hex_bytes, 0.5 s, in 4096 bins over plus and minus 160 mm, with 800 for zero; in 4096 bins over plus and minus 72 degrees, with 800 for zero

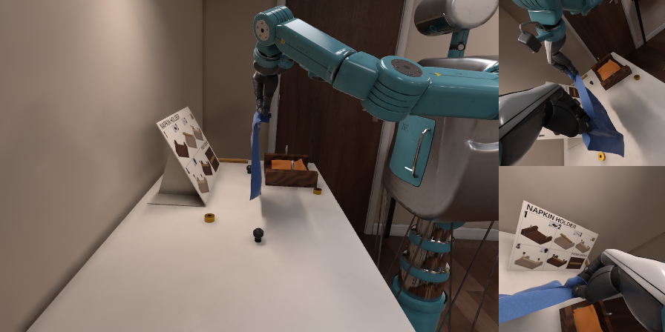R 48 109 1022, 1 100 0, -70 0 71, 0, tips 15 40 125, 23 50 126, 4 46 125. L 46 109 831, 0 100 0, 16 0 -99, 0, tips 13 -37 125, 18 -51 126, 4 -50 125. Base. Camera 436, 1 30 95, 100 -4 0

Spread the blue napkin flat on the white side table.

8678358738018007F1FFF8008008008008008008008008007A88018728008007F1FFF800800800800800800800800800803802800
